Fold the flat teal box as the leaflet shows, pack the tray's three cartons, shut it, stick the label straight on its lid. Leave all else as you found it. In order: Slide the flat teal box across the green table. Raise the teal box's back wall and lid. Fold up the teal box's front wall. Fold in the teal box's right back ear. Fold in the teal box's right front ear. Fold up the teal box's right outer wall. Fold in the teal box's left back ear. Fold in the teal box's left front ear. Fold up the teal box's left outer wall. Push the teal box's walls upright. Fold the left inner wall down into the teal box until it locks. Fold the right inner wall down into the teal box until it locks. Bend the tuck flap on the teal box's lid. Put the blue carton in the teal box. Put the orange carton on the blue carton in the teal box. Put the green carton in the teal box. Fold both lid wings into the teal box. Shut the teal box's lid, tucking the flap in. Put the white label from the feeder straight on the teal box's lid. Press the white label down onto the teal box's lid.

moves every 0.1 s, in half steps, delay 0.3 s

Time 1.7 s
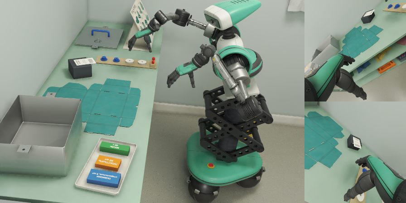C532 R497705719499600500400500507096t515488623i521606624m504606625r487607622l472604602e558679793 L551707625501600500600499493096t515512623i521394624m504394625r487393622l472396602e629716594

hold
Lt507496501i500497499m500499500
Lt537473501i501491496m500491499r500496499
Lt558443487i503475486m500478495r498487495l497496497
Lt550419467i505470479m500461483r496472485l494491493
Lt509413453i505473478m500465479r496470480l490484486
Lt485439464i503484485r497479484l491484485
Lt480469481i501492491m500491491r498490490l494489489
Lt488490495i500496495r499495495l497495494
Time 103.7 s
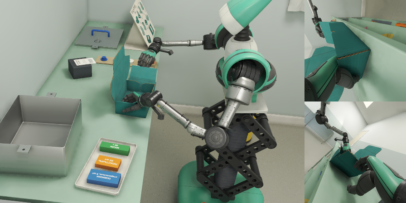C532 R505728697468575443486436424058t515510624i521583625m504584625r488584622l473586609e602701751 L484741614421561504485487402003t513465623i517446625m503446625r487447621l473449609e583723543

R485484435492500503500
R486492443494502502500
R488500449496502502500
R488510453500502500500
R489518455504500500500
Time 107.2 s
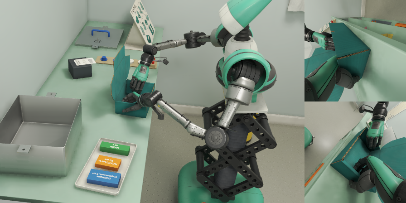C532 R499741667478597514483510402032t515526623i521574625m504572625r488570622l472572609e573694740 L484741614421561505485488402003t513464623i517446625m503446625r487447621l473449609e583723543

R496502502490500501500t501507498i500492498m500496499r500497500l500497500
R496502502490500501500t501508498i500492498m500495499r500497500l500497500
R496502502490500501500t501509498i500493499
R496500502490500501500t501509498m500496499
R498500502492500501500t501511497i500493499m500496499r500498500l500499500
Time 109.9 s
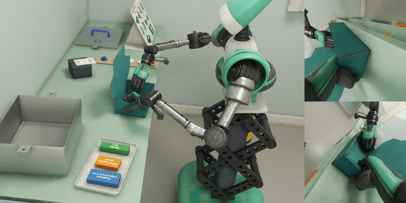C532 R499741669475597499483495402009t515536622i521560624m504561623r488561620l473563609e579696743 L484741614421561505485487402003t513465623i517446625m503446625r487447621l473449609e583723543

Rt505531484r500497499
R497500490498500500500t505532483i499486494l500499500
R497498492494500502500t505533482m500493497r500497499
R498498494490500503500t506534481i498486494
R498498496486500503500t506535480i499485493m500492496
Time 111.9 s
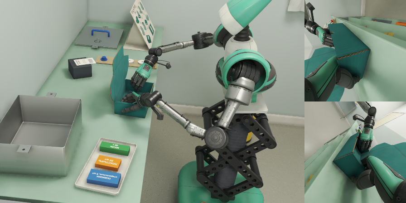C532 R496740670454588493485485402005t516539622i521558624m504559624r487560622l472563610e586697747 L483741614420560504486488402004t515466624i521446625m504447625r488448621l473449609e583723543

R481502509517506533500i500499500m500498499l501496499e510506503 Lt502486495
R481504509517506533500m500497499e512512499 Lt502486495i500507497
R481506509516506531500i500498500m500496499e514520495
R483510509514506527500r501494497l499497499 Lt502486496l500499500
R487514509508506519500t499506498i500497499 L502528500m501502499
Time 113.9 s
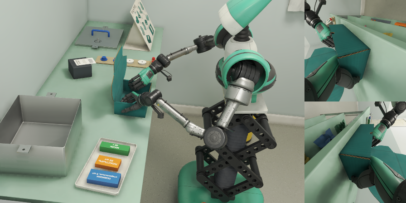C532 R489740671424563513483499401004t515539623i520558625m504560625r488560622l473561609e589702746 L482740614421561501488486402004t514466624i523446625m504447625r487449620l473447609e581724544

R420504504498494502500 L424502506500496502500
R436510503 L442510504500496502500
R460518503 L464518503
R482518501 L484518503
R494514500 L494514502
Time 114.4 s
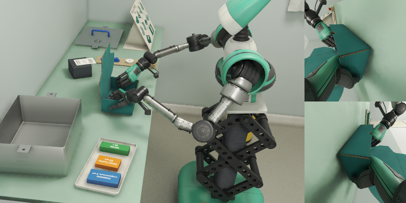C532 R470739672423563510487499401004t515539623i520558625m504559625r488560622l473560609e577698740 L464740615421561498492487401004t514466624i520446625m504447625r487449620l473446609e569720552

R496512500
L498512500
Lt502474489
hold
E502498
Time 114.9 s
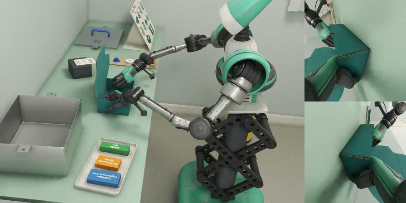C532 R467741672423563509487499401004t515539623i520558624m504559625r488560622l473560609e575698738 L462741615421561498492487401004t514466624i520446625m504448625r487449620l473446609e568720554

E514481
E534453
E553427
E560418
E549433
hold
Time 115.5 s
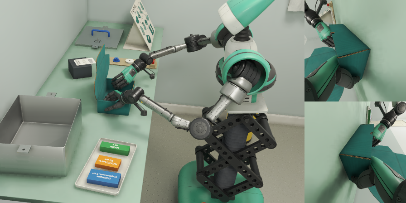C532 R467741672423563509487499401004t515539623i520558624m504559625r488560622l473560609e575698738 L462741615421562498492487401004t513466624i520446625m504447625r487449620l473446609e568720554

hold
hold
hold
Rt502524489l499499500
hold
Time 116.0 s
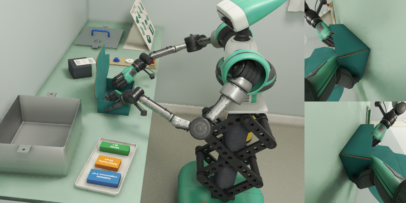C532 R467741672423563509487499401004t515539623i520558624m504559625r488560622l473560609e575698738 L462741615421562498492487401004t513466624i520446625m504447625r487449620l473446609e568720554

hold
R496502499500500500500
Rl500498500 Lt501474489m501507496
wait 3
R498500500500500500500l501497499
hold
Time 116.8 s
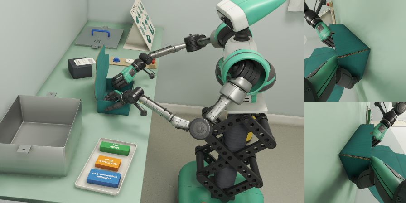C532 R467741672423564509487499401004t514539623i520558625m504559625r488560622l472560609e574698738 L462741615421562498493487401004t513466624i520446625m504448624r487449620l473446609e568720554

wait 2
Rt502519492i500491497m501495498l500499500 L500514502
Rt501507498i500497499m500498500r500499500 L500516502
R498502500t500499500i500501500m500501500r500501500l500501500 L500518500
Rt500499500i500501500l500501500 L500520500
Rt500499500i500502500m500502500r500502500l500502500
R498500500t500499500i500502500m500503500r500503500l500503500
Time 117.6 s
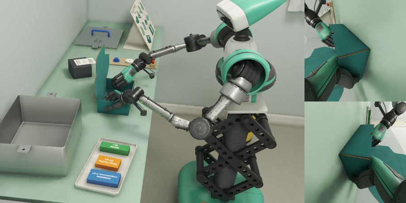C532 R467741672424564509487499401006t515538623i520558625m504559625r487560622l472560609e574698738 L462741615421562498493487401004t513466624i520447625m504448624r487449620l473446609e568720554

R498486500499500504500t500494500i500505500m500505500r500505500l500506500
R498464502t500488500i500509500m500508500r500508500l500509500
R498432502i500507500m500506500l500508500 L500520500
R498406500498502498500
R503394496486506489500t500498501
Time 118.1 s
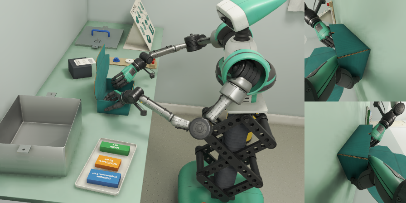C532 R467737672422562509487498401019t515531624i520565625m504566625r487566622l473567609e575697739 L462741615421562498493487401004t513466624i520447625m504448624r487449620l473446609e568720554

R509394496474512478500l500501500
R514398493463518470500
R516402491456522467500
R518404491452522464500
R518406491452522464500e493474505
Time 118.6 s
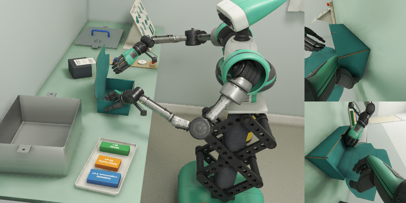C532 R470711671432573504478484404029t515525625i520569625m504569625r487570622l473572609e573690742 L462741615421562498493487401004t513466624i520447625m504448624r487449620l473446609e568720554

R511408488454526466500e487472502
R499412485458532467500
R475426474467542473500i501501501
R446440463477552481500 Lt505473489i500514494m500506497
R430454453484560487500
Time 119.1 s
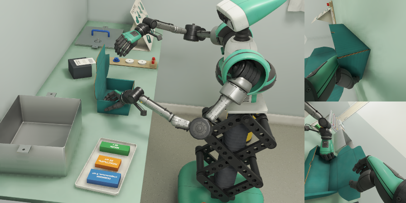C532 R475686667455588482448458425029t515525625i520569625m504569625r487570622l473572609e570683742 L462741615421562498493487401004t513466624i520447625m504448624r487449620l473446609e568720554

R420458451490562488500
R418460451492564488500
R420466453494560491500
R442498464495544493500
R466532479498528498500
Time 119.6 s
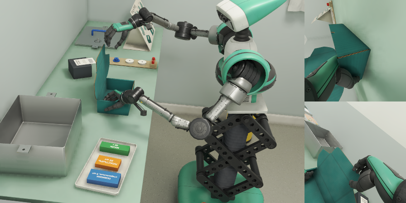C532 R459673657461592490414460469030t515525625i521570626m504569625r487570622l473572609e553675723 L462741615421561498493487401004t513466624i522447625m504448624r487449620l473446609e568720554

R483552494500514500500
R492554498500504500500
R496548499
R496534499
R496520499
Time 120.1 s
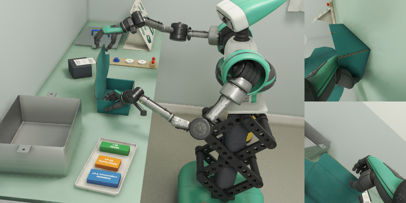C532 R451679652463593496408463491030t515525625i521570626m504569625r487570622l473572609e549675712 L462741615421561498493487401004t513466624i522447625m504448624r487449620l473446609e568720554

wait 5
R496502501
hold
hold
hold
Rt500506500i500494500m500495500r500494500l500495500
hold
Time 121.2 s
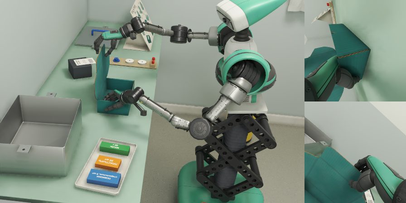C532 R451683652463593496408462490030t515525625i521570626m504569625r487570622l473572609e549677712 L462741615421561498493487401004t513466624i522447625m504448624r487449620l473446609e568720554

Rt500506500i500493500m500495500r500494500l500495500
Rt500505500i500493500m500495500r500494500l500495500
Rt500505500i500493500m500495500r500494500l500495500
Rt500505500i500493500m500495500r500494500l500495500
Rt500506500i500493500m500495500r500494500l500495500
Rt500506500i499493500m500495500r500494500l500495500
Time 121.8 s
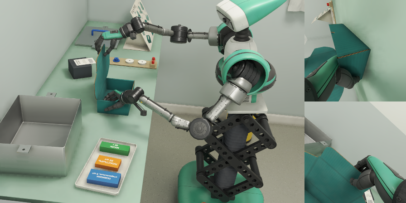C532 R451683652463593496408462490012t515533625i521559626m504561625r487560622l473564609e549677712 L462741615421561498493487401004t513466624i522447625m504448624r487449620l473446609e568720554

Rt500501499i499498499m500495500r500494499l500495500
Rt500501499i499498499m500495500l500494500
Rt501512497i500492498m500499499r500495500l500492500
Rt502525492i500489496m500498498r500495500l500493500
Rt503534487i499485494m501496497
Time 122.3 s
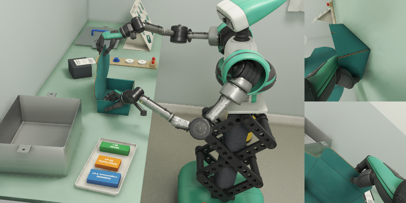C532 R451683652463593496408463490005t515533625i521553626m504553626r487552621l473556609e549677712 L462741615421561498493487401004t513466624i522447625m504448624r487449620l473446609e568720554

Rt503534485i498482492m501495497
Rt503531485r501496498
Rt503530486r501495498
hold
hold
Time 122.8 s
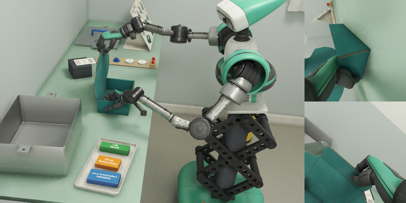C532 R451683652463593496408463491000t515539625i519552626m505551623r487548622l472549610e549677712 L462741615421561498493487401004t513466624i522447625m504448624r487449620l473446609e568720554

R504502501498500508500e509504518
R516506499498500518500
R527512499497500526500
R533516500496500532500
R527522499497500536500
R518526500497500536500
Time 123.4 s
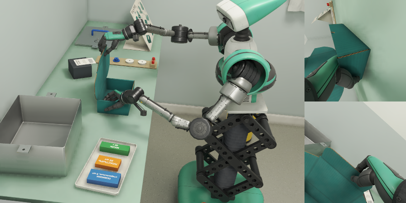C532 R454684652453588495412453491000t515539625i519552626m505551623r487547622l472549610e552680717 L462741615421561498493487401004t513466624i522447625m504448624r487449620l473446609e568720554

R508530502495500536500
R502534502495500536500t503529486r502494497l500499499
R495538503495502536500e527550506
R487542503495502536500
R479548504495500536500
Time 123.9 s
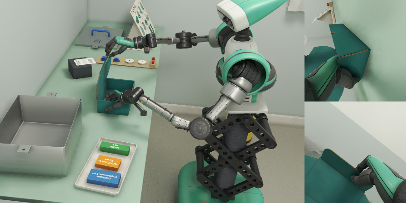C532 R459685651427568492432427492000t514540624i519553626m505552623r487549623l472549610e560692724 L462741615421561498493487401004t513466624i522447625m504448624r487449621l473446609e568720554

R473554505493500533500t504528487r501494497
R462556505494502531500
R454556505494502527500
R452556505496500522500e496524460
R454556505497500516500
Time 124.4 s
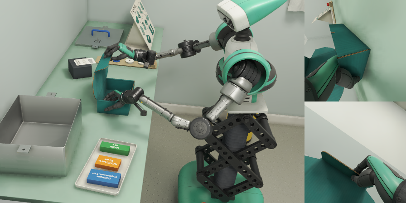C532 R455691652409540491460408495000t514540624i519553626m505553624r486551623l472549609e565705721 L462741615421561498493487401004t513466624i522447625m504448624r487449621l473446609e568720554

R460550504496500511500
R469546502497500505500
R481536502
hold
R496526501
